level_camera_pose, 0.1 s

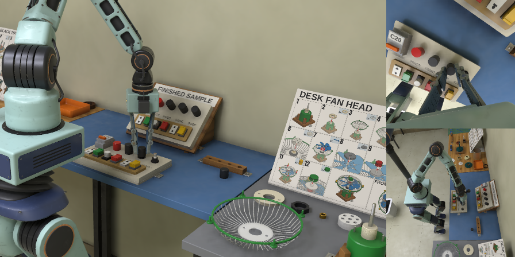R -129 645 1536, 0 100 0, 98 0 19, 24. Base. Camera 704, 2 35 94, 100 -5 0
R468661634500600500598500519024 B500500500

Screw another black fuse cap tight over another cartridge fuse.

R468661634500600500595500470000
